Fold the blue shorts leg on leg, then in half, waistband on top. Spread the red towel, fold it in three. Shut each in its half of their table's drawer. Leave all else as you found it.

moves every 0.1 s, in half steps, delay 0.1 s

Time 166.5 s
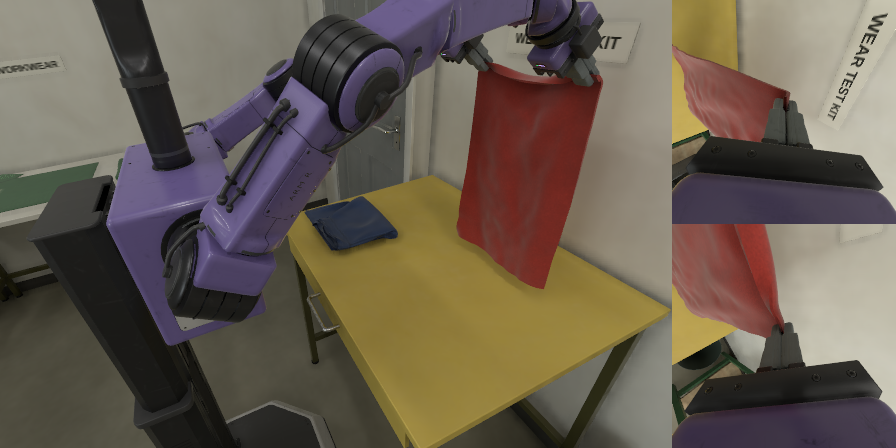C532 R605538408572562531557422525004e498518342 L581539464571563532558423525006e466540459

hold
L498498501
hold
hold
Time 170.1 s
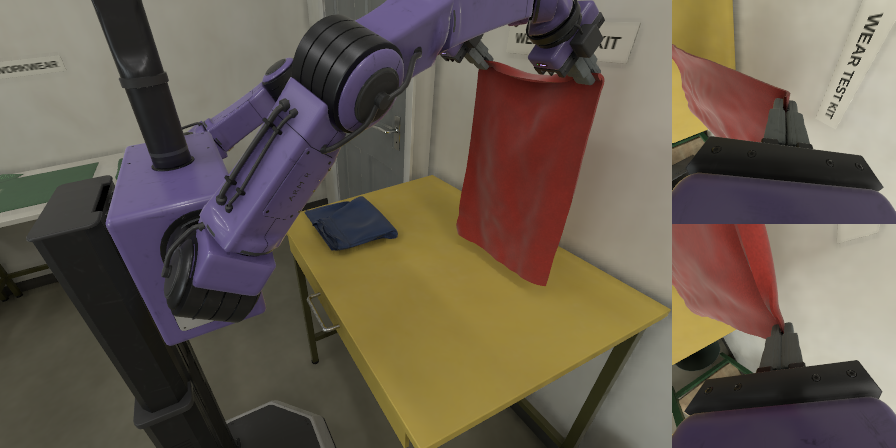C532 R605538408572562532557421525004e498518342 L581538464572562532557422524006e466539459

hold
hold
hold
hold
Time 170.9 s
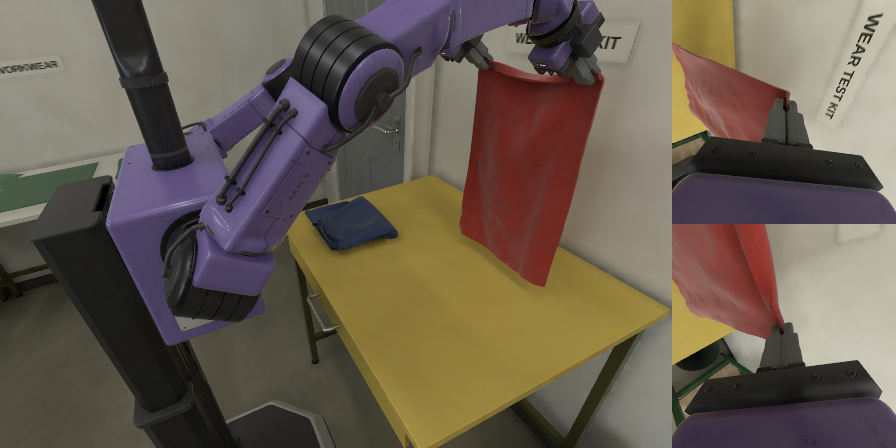C532 R605538408572562532557421525004e498518342 L581538464572562532557422524006e466539459

hold
hold
hold
hold
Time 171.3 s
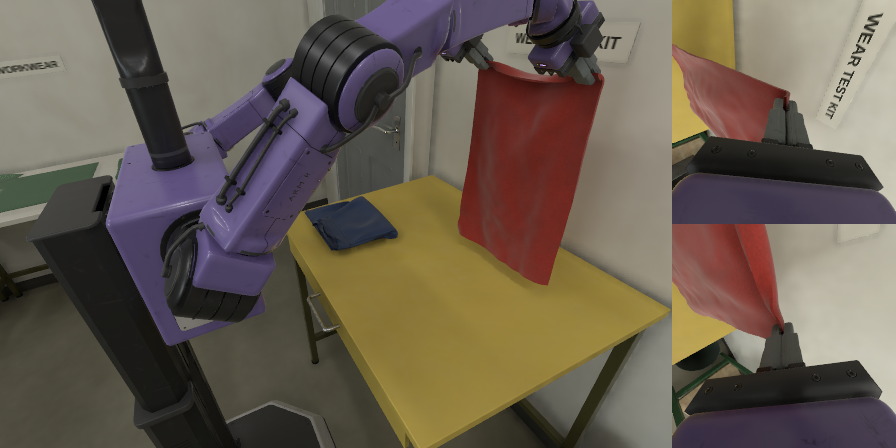C532 R605538408572562532557421525004e498518342 L581538464572562532557422524006e466539459

hold
hold
L498498501
hold
hold
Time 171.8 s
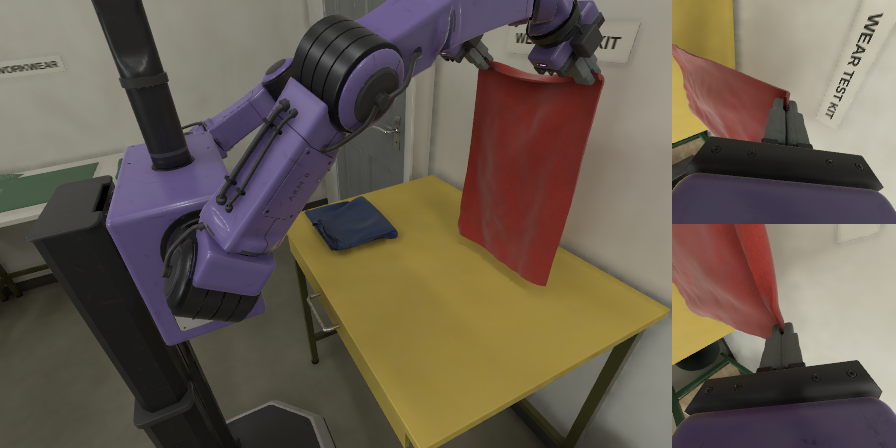C532 R605538408572562532557421525004e498518342 L581538464572562532557422524006e466539459

hold
L500500500
hold
hold
hold
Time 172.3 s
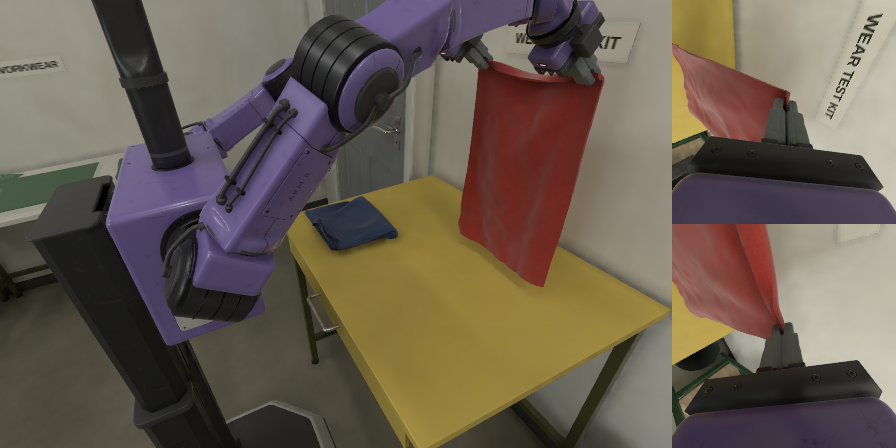C532 R605538408572562532557421525004e498518342 L581538464572562532557422524006e466539459

hold
hold
hold
hold
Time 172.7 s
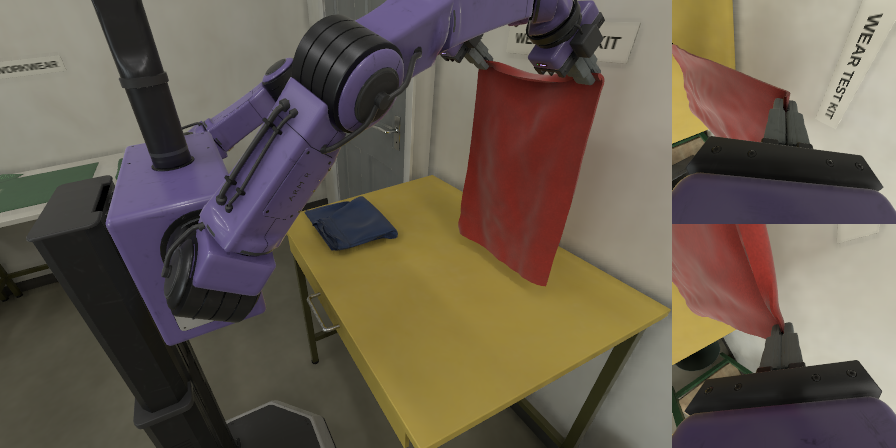C532 R605538408572562532557421525004e498518342 L581538464572562532557422524006e466539459

hold
hold
B502500500
B510500500
B524500500
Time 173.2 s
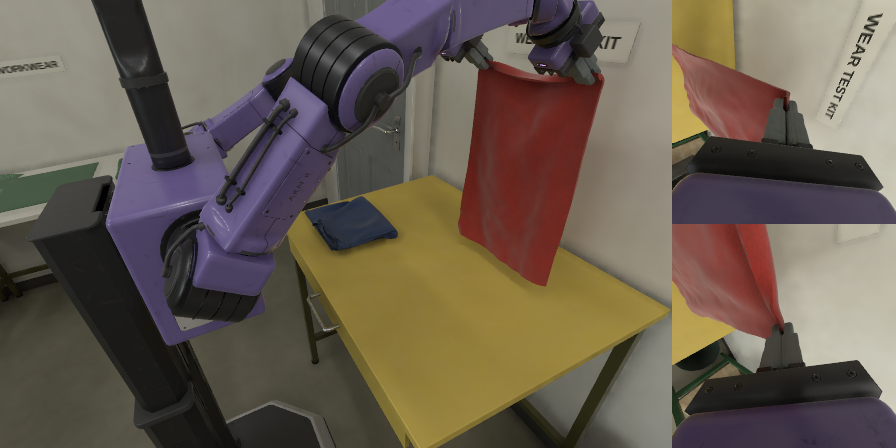C532 R605538408572562532557421524004e499518342 L581538464572562532557421524006e466539459

B539500500
L513508507498500501500 B551500500
L516510508 B556500501
B556500501
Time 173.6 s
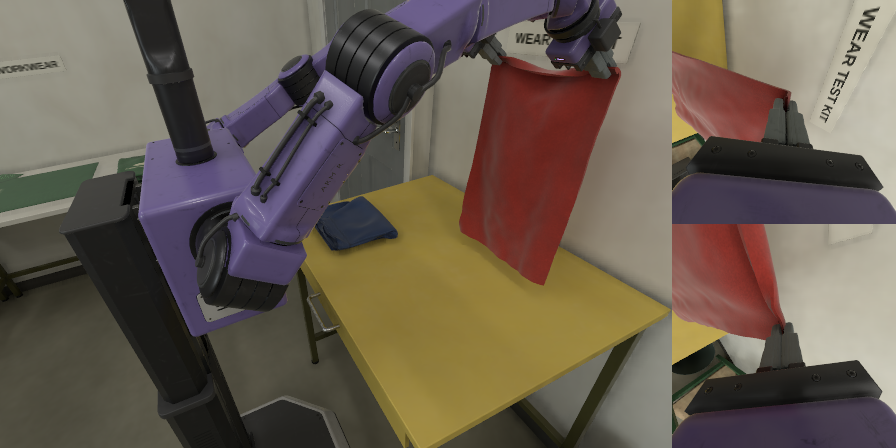C532 R617537413572561532556421524004e511518348 L593537469572562532557421524006e479539465

B550500501
B540500500
B525500500
hold
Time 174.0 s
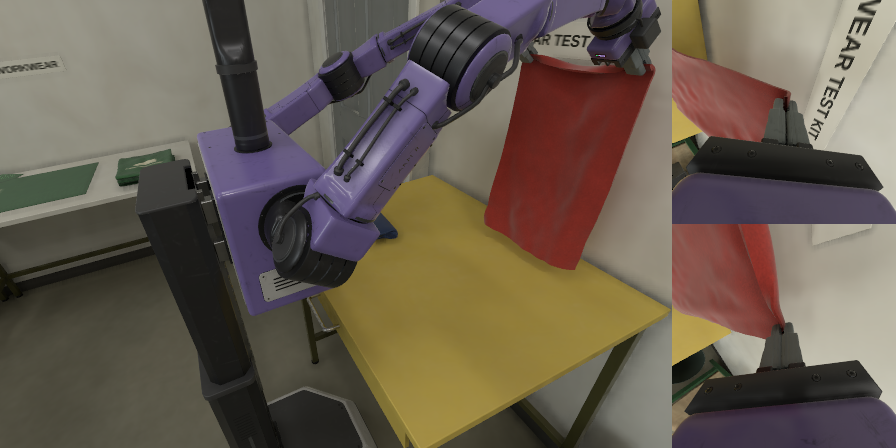C532 R638539423572562532557422525004e531518356 L614539479571562532557422525006e498539473

hold
hold
hold
hold
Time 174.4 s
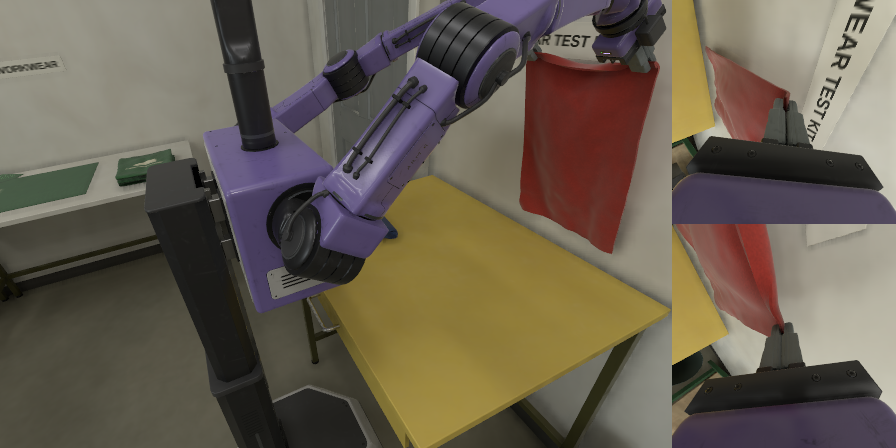C532 R639537423572562532557421525004e533518357 L615538479572562532557422525006e500539474

hold
hold
hold
hold
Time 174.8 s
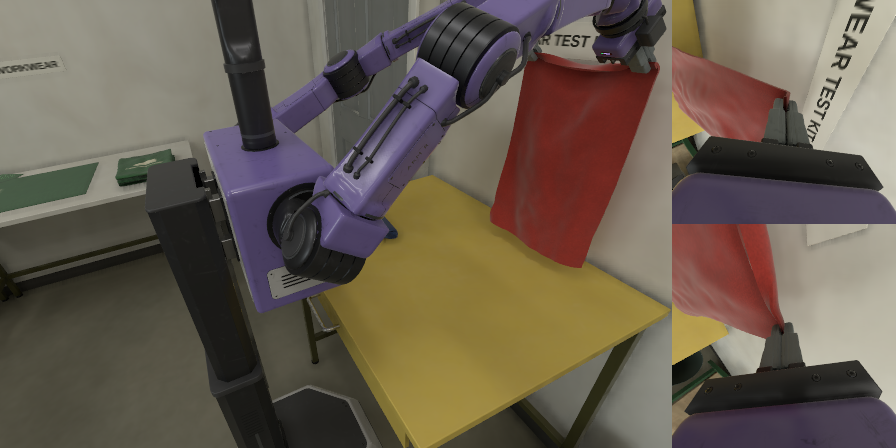C532 R640538424572562532557422525004e533518357 L615538479572562532557422525006e500539474

R501502502 L501502502
R509510505500500497500 L509510505500500497500
R517518512502500496500 L517518509502500496500
R521524514502500493500 L520522510502500493500
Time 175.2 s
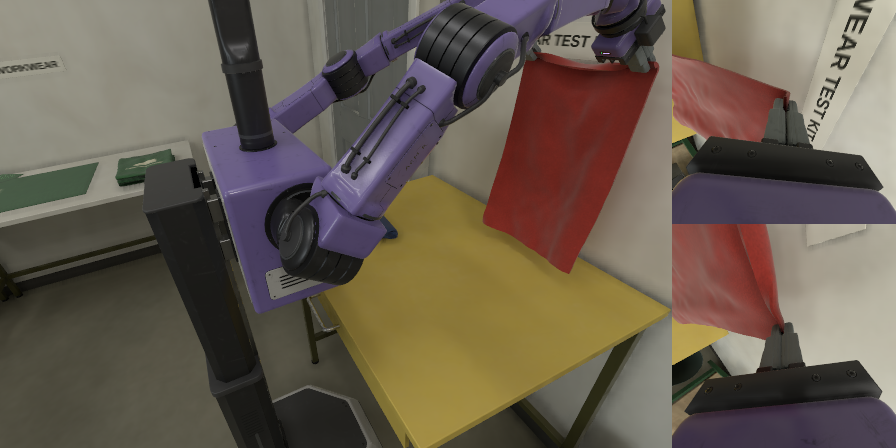C532 R639538424572562532556421525004e533519357 L615538479572562532557421525006e501540474

R519526515504500492500 L520526510504500492500
R517528512505500491500 L517528509503500490500
R509530508504500492500 L512530506
R505534504 L505532504501500494500
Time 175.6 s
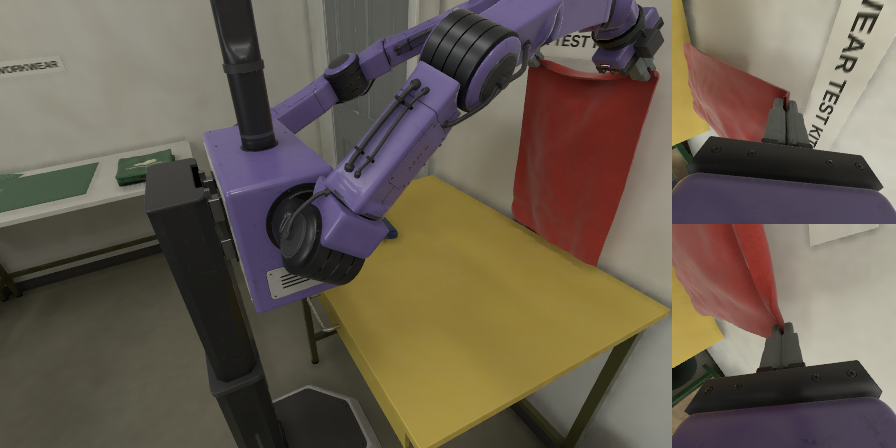C532 R643543426574558533553419523004e534520359 L619543481574558533553419523006e501542476

R497536500 L497536500
R492536496 L492536496500502500500
R485532494500500500500 L485534494
R478530492498500501500 L479530493500500503500
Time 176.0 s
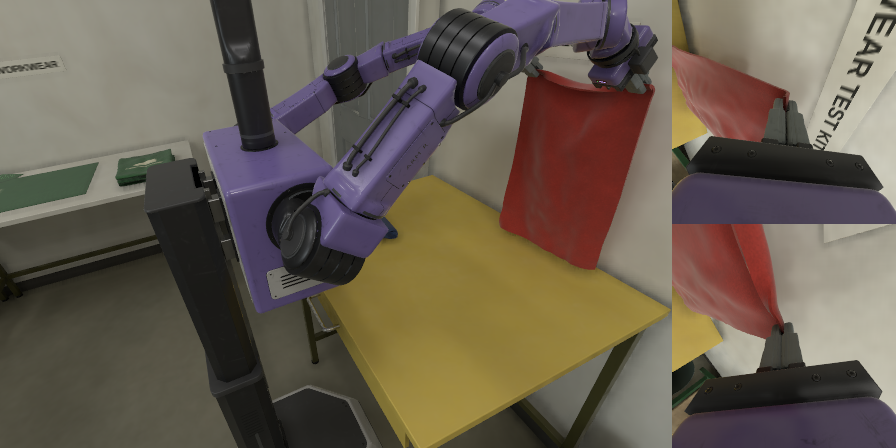C532 R643549426576557533552418523004e533519359 L619549481576556533552417523006e500543482

R474526490500500503500 L474528490500500503500e489504534
R470522488500500503500 L470524488e489504534
R471522485500500503500 L470522488498500504500
R472522486 L470522488
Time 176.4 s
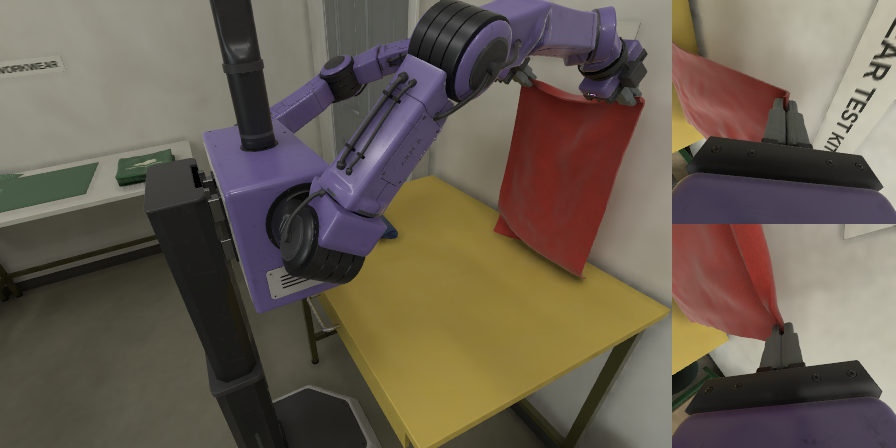C532 R639554425575557533553418523004e530516357 L615554480575557533553418523006e497544488

R473526488497500502500 L473524488
R477530490498500504500 L476528488498500504500
R480532490 L480532490
R484534492500500503500 L484534492498500504500
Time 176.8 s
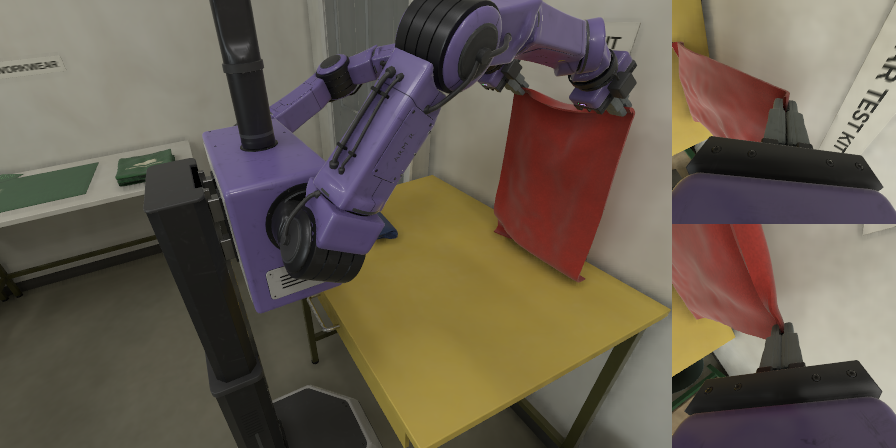C532 R635558423574559532554419524004e527514356 L611558478574559532554419524006e495543493

R484534492500500503500e495496496 L484536492
R485534494e496498498 L485536494500500503500
R488528494498500501500 L486530495500500503500
R489522496498500501500 L490522497
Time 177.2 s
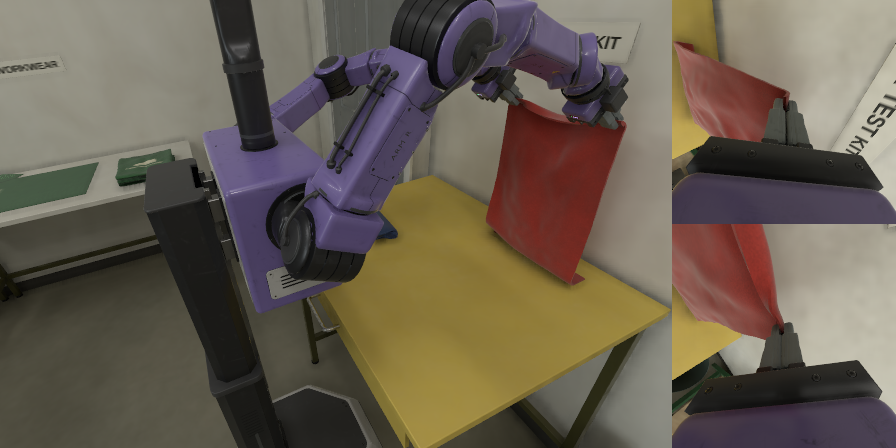C532 R632564421573561532556420524004e525513356 L608564476573560532555420524006e493544496

R493514498 L494512499498500501500
L497506500
L499502498
hold
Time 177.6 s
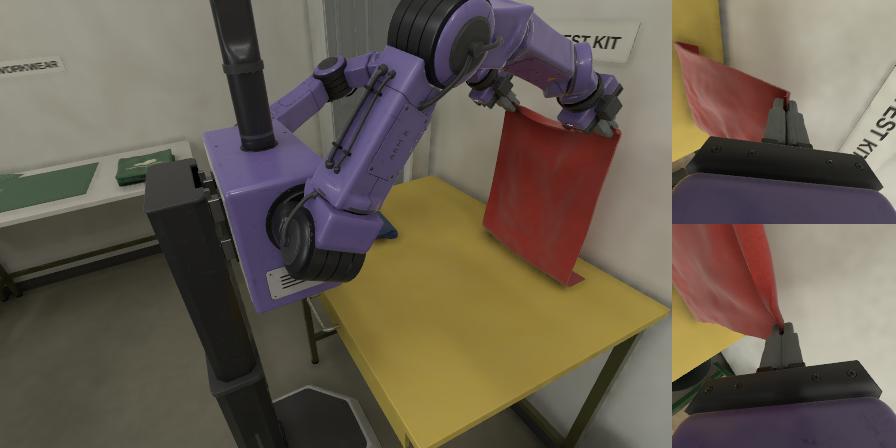C532 R631567421572561532556421525004e525512356 L607567476573561532556421525006e493545497

hold
hold
B498500500
B488500500
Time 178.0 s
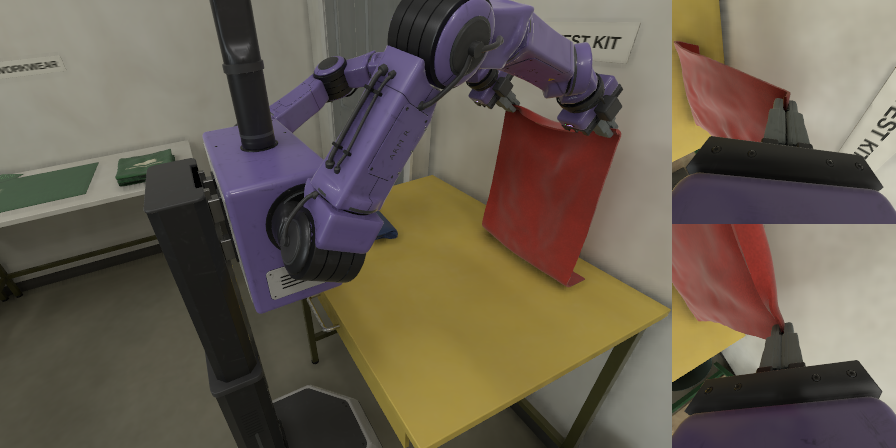C532 R631567421572561532556421525004e525513356 L607567476572561531556421525006e493545497

R499498498 B472500500
B457500501
B447500501
B443500501
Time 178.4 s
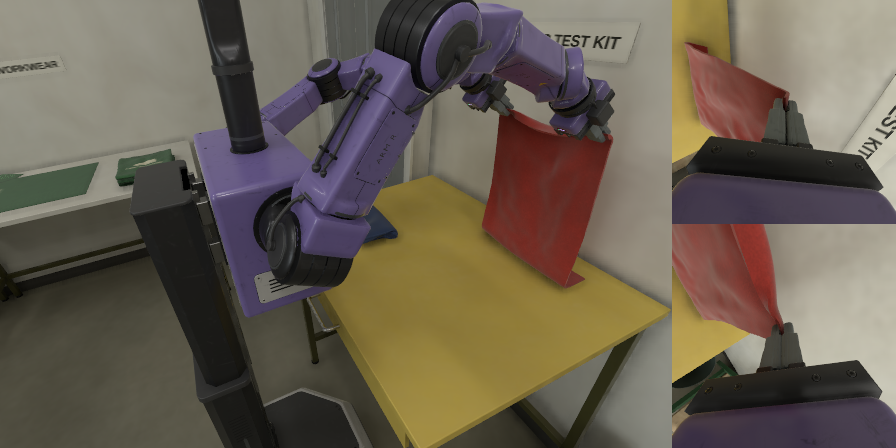C532 R624569418572562532557422525004e516513352 L600569473572562531557422525006e484545493

B444500501
B452500501
B464500501
B480500500
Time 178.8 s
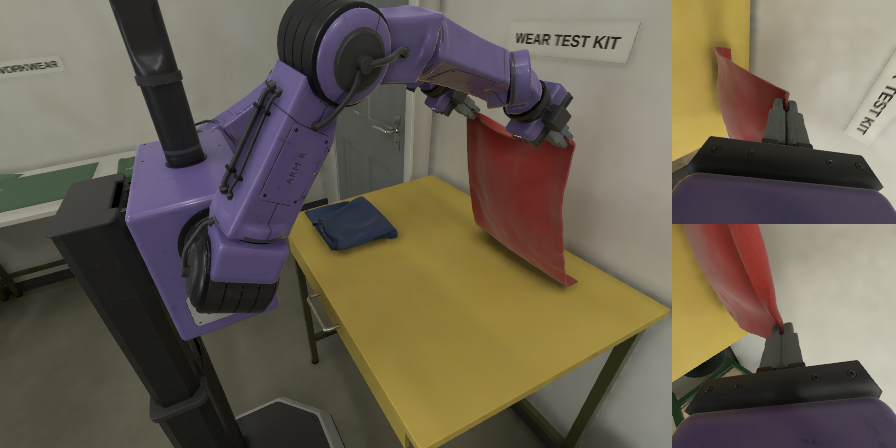C532 R601566409573561532556421525004e495512343 L577566464573561532556421525006e463545484

hold
hold
hold
hold
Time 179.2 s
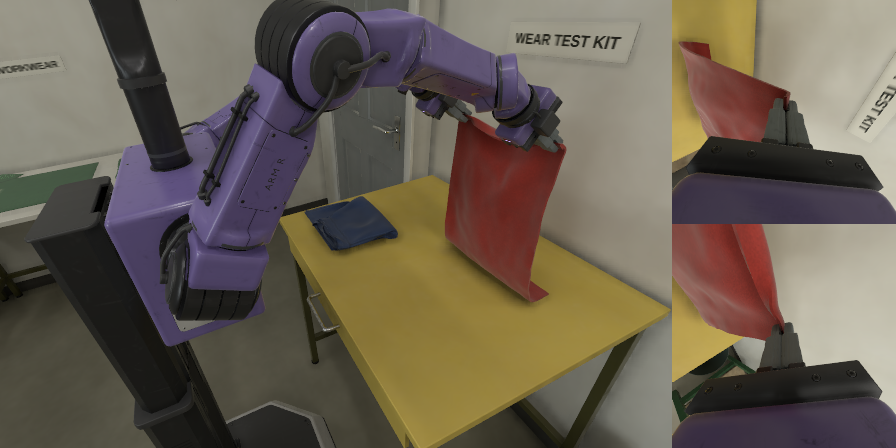C532 R596567407572561532556421525004e491513341 L572567462572561532556421525006e458545482

hold
hold
hold
Re491498512
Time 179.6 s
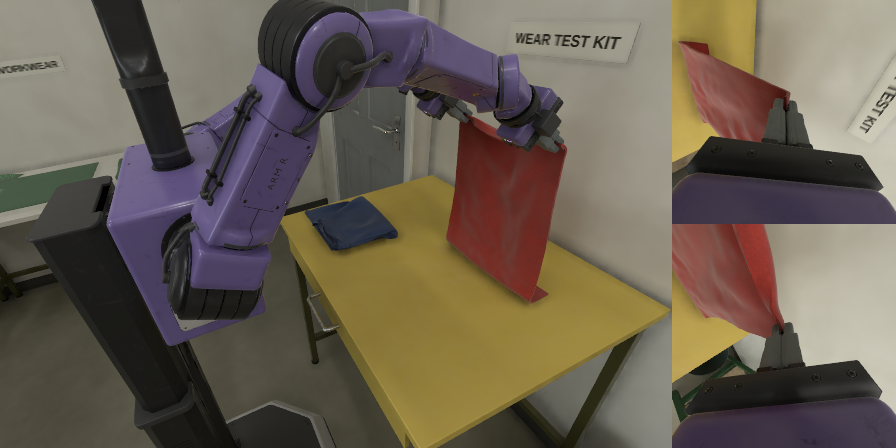C532 R596567407572561532556421525004e491513341 L572567462572561532556421525006e458545482

Re484496525
R500500500e478494537
Re475494540
Re476496541
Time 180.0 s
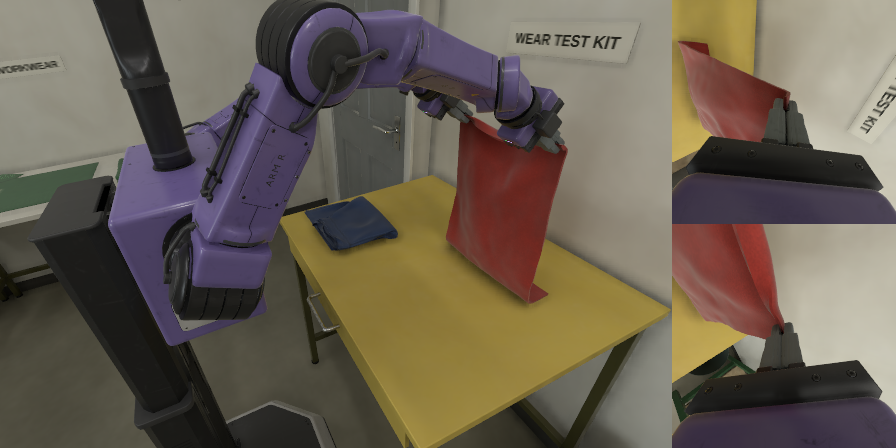C532 R597567407572561532556421525004e489512345 L573567462572561532556421525006e458545482

Re477500538
Re478502537
Re480502536
R493504498498500501500 L495504496498500501500
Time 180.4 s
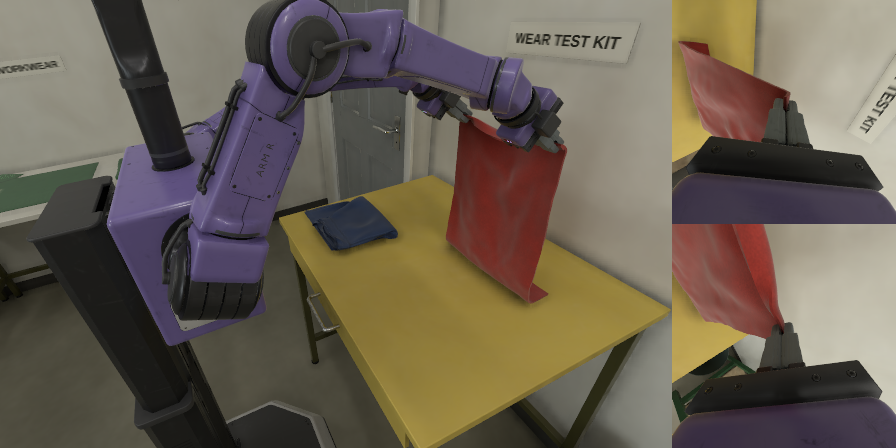C532 R597567407572561532556421525004e485512351 L572567462572561532556421525006e458545482

R485512494498500504500 L485514494498500504500
R472526486498500507500 L473526488498500507500
R462538481497500510500 L462538481497500510500
R454548477494500512500 L454548477494500512500
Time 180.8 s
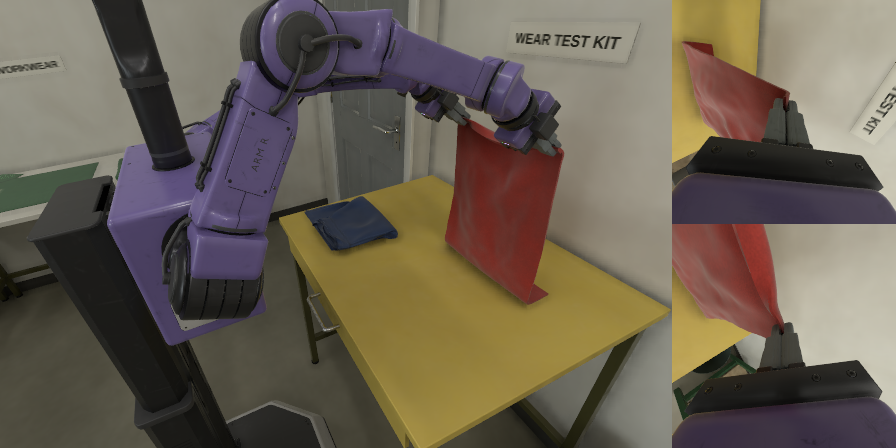C532 R595569406571563531557422526004e483511354 L570569461571563531557422526006e458545483

R450552475493500513500 L450552475493500513500e486506521
R449552476493500513500 L449552476494500515500e488508520
R449552476494500515500 L450552478494500515500
R449552476494502515500 L450552478494500515500
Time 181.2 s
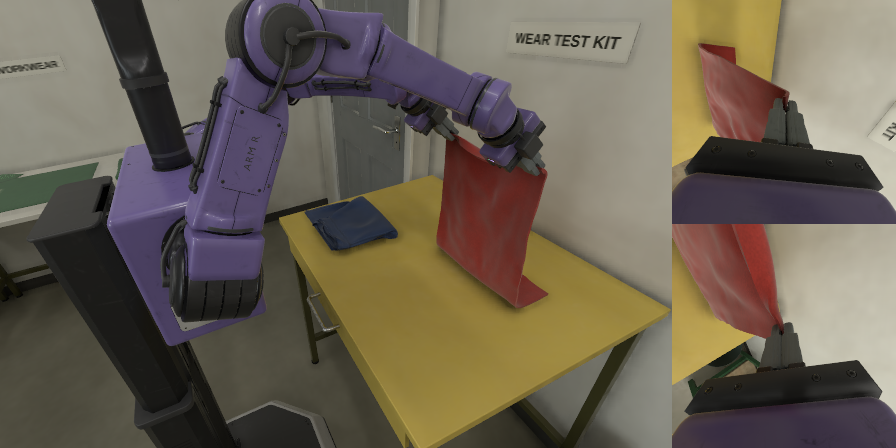C532 R587578402567568529562427528004e479509352 L562578457567569529563427528006e455545486

R449552476494502515500 L449554476494500515500
R449552476494500515500 L449554476494500515500
R449552476494500515500 L449552476495500514500e493508513
R449552476494500515500 L450552478495500514500
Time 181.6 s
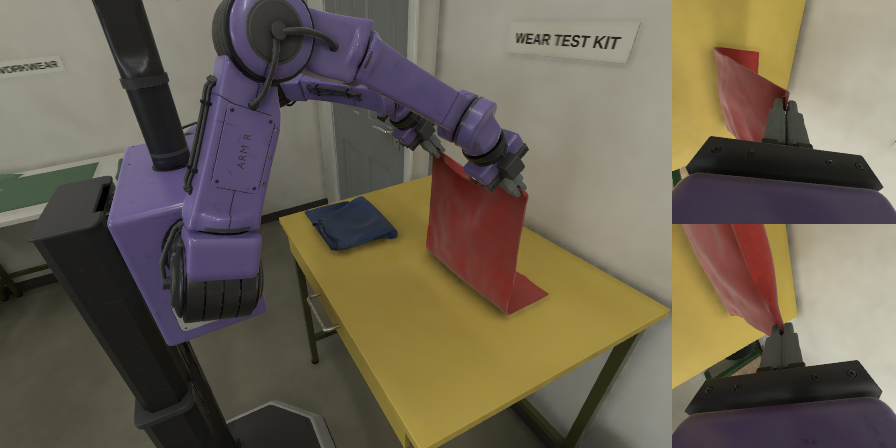C532 R578587398561575527568433530004e476508352 L554587453561575526568434530006e453545489

R449554476494500512500 L449552476494500512500
R449552476494500512500 L449552476494500512500
R449552476494500512500 L449552476494500512500
R447550478494500512500 L449550476494500512500
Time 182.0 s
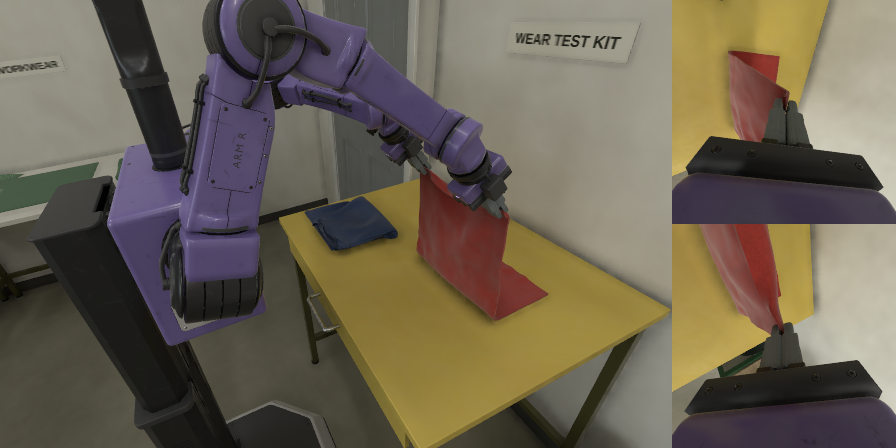C532 R569596394555580524573439532004e474507351 L545596449555580524573440532006e452546491

R447552478494500512500 L449550476496500511500e496512511
R449552476496500511500 L450552478496500511500
R450552478496500511500 L450552478496500511500
R450552478496500511500 L450552478494500512500
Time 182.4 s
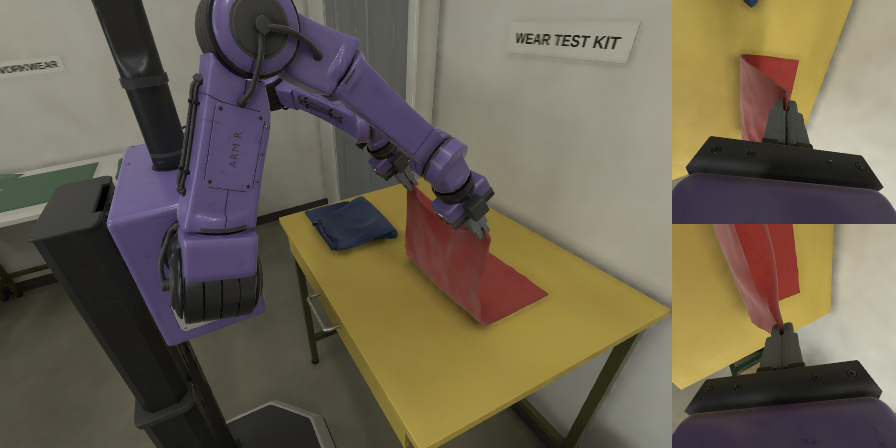C532 R561604390550584522577445534004e473507350 L536604445550584522577445534006e451548493

R448552479494500512500 L450552478494500512500
R449552476494500512500 L448554479494500512500
R450552478494500512500 L451554480496500511500e502516506
R453554478496500511500 L451554480496500511500e504518505
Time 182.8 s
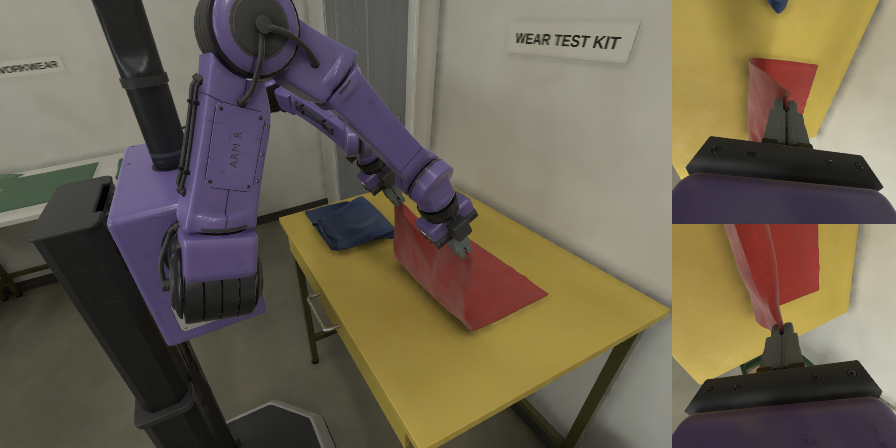C532 R552613387545587519580451535004e473507350 L528613441545587519580451535006e450549494

R453556478497500510500 L453554478497500510500e505518504
R453556478496500508500 L454556480496500508500e506516501
R454556480496500508500 L454556480498500507500e507516499
R454554480496500508500 L454554480498500507500e507520502
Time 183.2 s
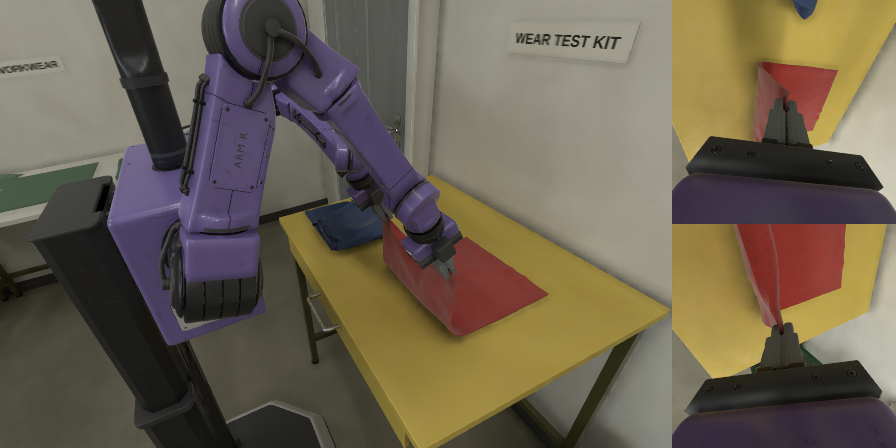C532 R544623383540590518582456536004e475507351 L520623438540590517582457536006e451552495

R454556480496500508500 L454556480496500508500e507520502
R454556480496500508500 L457556480496500508500e510522497
R457558480496500508500 L457558480496500508500
R458558482496500508500 L458560482496500508500
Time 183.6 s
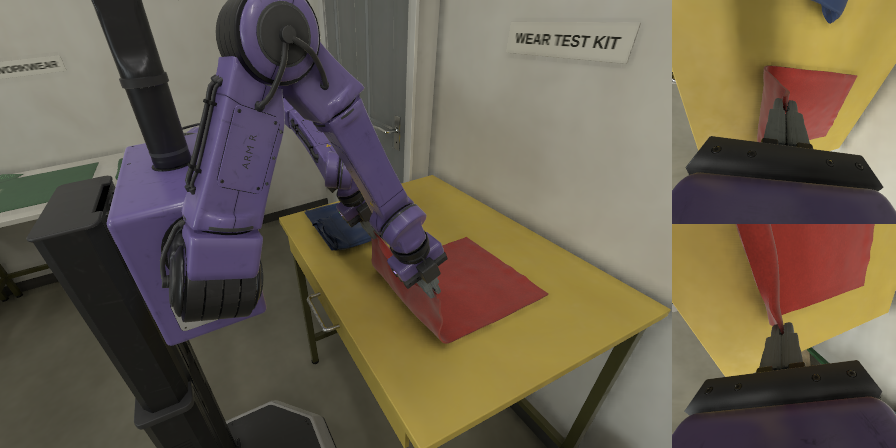C532 R536633380536592516584461537004e478509353 L512632435536592516584461537006e452555495

R459560484497500510500 L458560482496500508500
R462562484498500507500 L462562484498500507500e513530497
R465562484498500507500 L465562484e515534496
R466564486 L468564485498500504500
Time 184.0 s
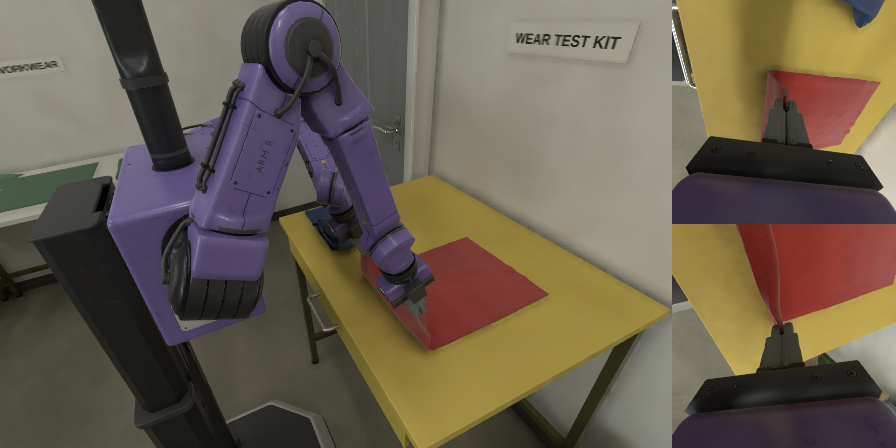C532 R529643377532594514586465537004e484513356 L505643432532594514586465538006e455559494

R467564487 L468564485
R469564486500500503500 L469564486498500504500
R470564488498500504500 L470566488e512542493
R476558488 L477560490498500504500
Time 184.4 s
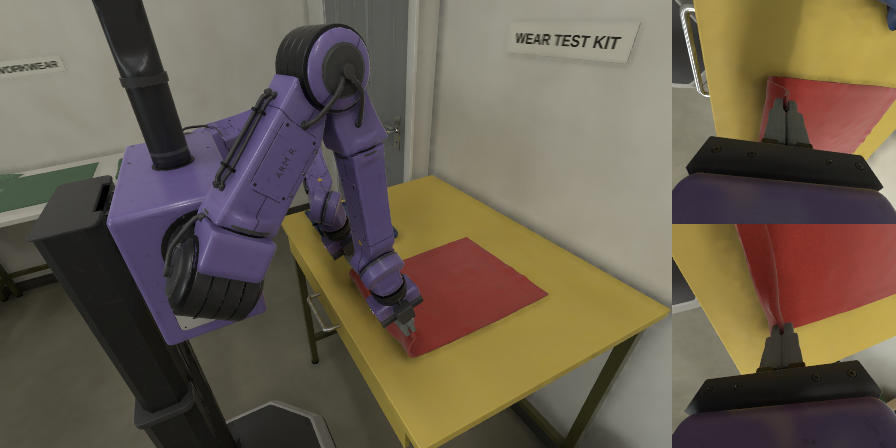C532 R524654374530594513587467538004e493520360 L500654429530594513586467538006e457565492

R481550492 L482550494
R488534494 L489532496
hold
hold
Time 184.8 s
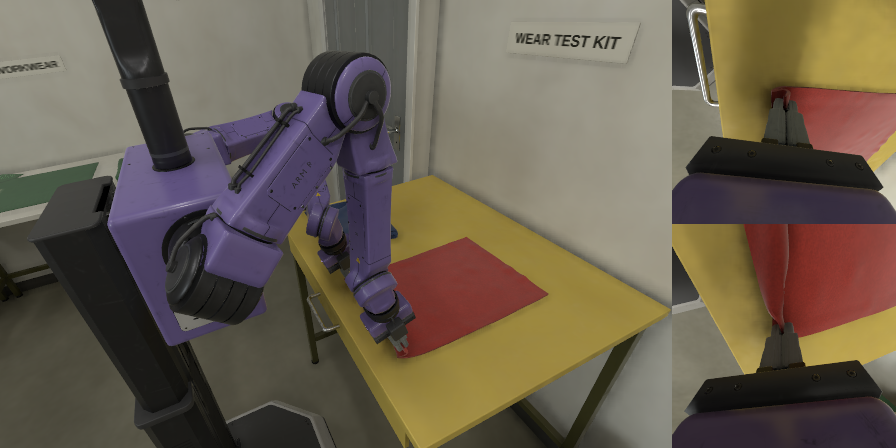C532 R520663373529595513587469538004e499527363 L496663428528595513587469538006e459571491

hold
L500502500
hold
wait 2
R501502502
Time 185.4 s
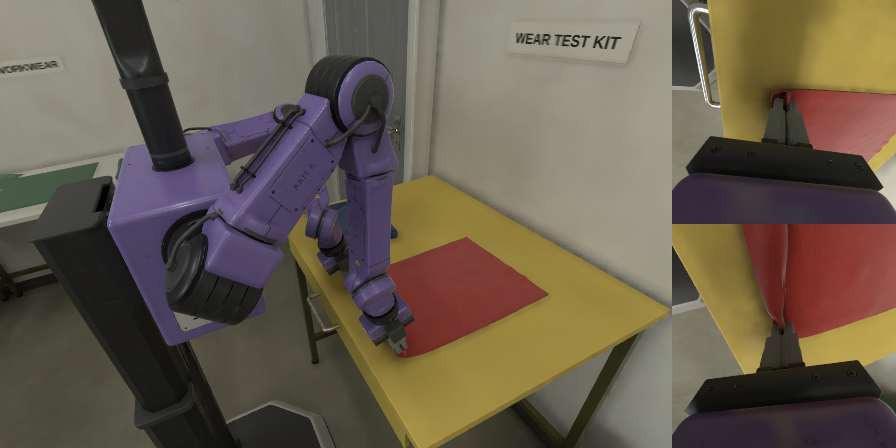C532 R520664372529595513587469538004e499528363 L496664427529595513587469538006e459571491

hold
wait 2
R500498500500500503500 L500500500
R498492497498500507500 L497492500498502504500
R494482492495500509500 L493484498496502508500
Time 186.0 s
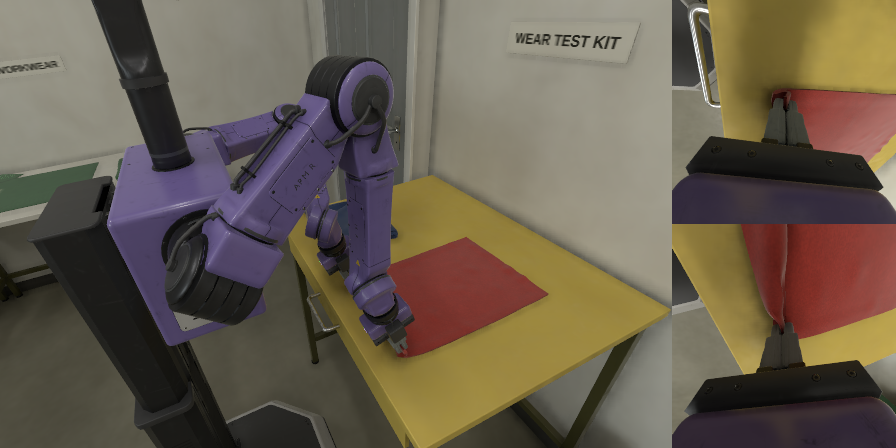C532 R520664373529595513587469538004e499528363 L496664427529595513587469538006e459571491

R487478490496500511500 L486480495496502511500
R477480487494500512500 L478482492496500511500
R472492486494500512500 L473490488496500511500
R472502486494500512500 L472502486496500511500
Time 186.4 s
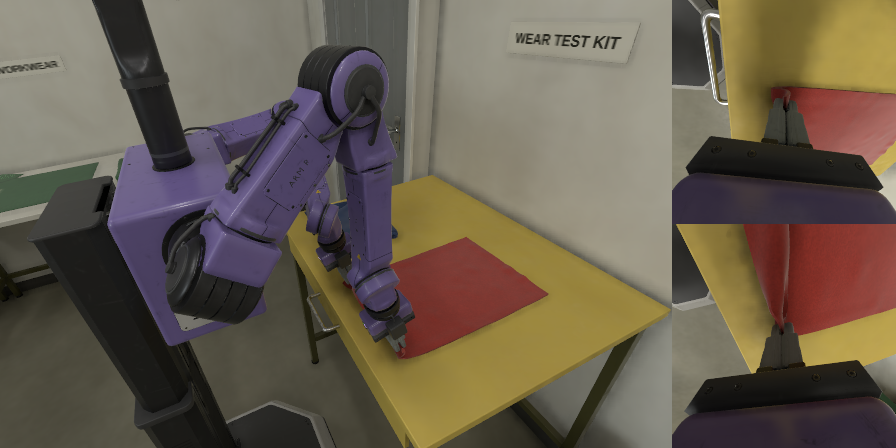C532 R518661371523597510589475539004e497524361 L494661427524597510589474538006e458569492

R476514488496500511500 L474514490494500512500e498512504
R478522492496500511500 L478522492494500512500e498522504
R485522494495500509500 L485522494495500509500
R489518496496500508516 L491518495498500507514
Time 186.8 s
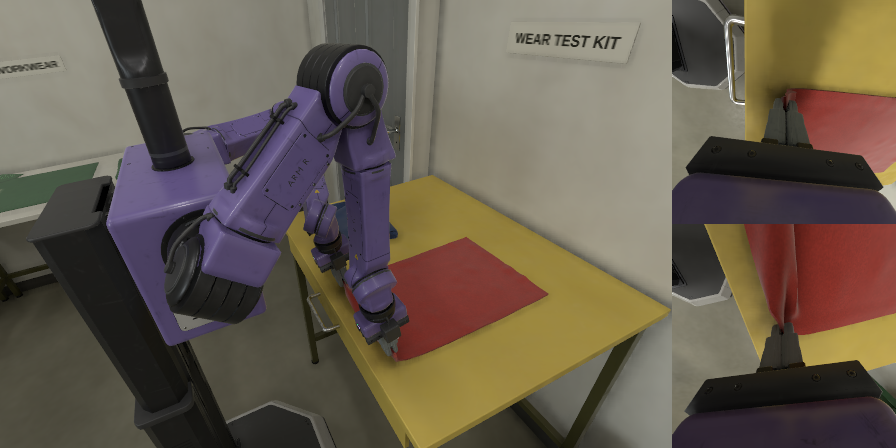C532 R514662369517598508590481540004e498524361 L489662425517598507590481539006e458570492

L495508496499500506500
R496502498499500506528 L496502498499500506529
R495496496499500506500 L496496498496500505500
R495492496498500507500 L494492499496500505500
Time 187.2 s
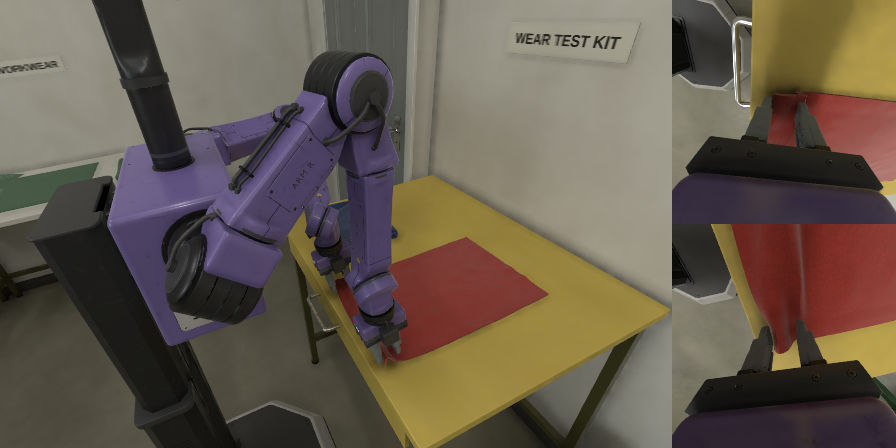C532 R512664369513599506591485540041e499526361 L488664424513599506591485539040e458572492

R492484496496500508500 L492484496496500508500
R489476496495500509500 L488476494496500508500
R488466494495500509500 L488466494496500511500
R487460493495500509500 L486460495496500511500
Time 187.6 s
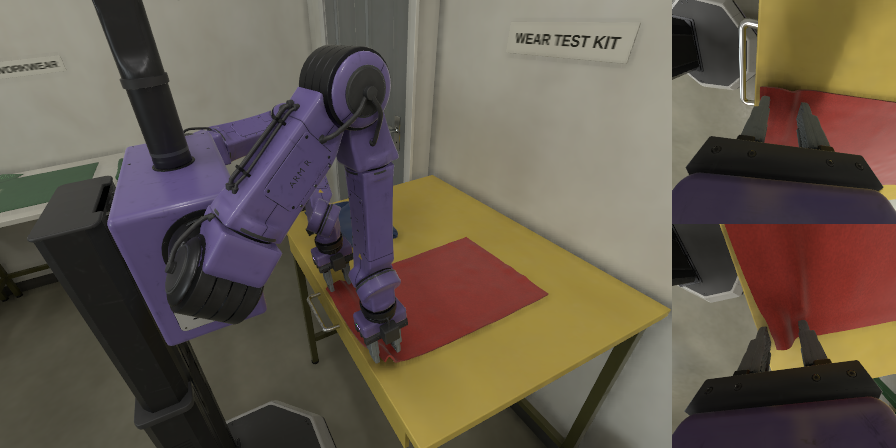C532 R511662368509600504591490540040e497524360 L487662424509599504591490539040e458571493

R489456496496500508500 L489456496497500510500e492476506
R493458498498500507500 L492456496498500507500e491482507
R494470499 L496470498498500504500e494488505
L499484498
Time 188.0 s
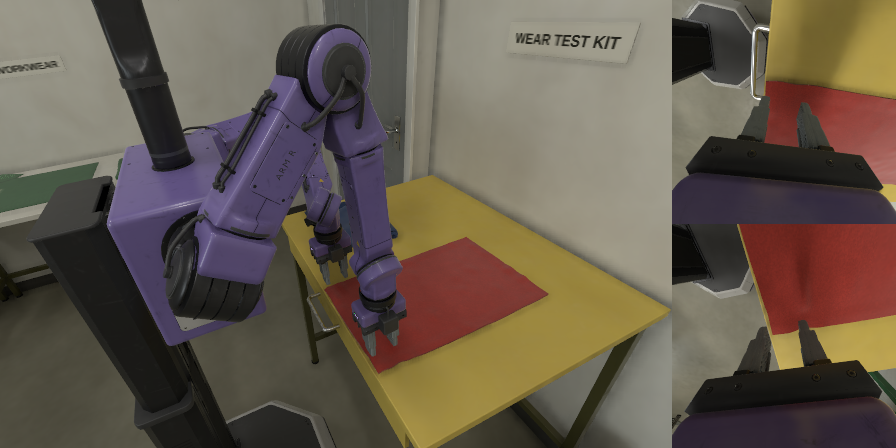C532 R509655367504600502591495540040e491518358 L485655423504600502592496540040e456567494

hold
L500500500
hold
hold
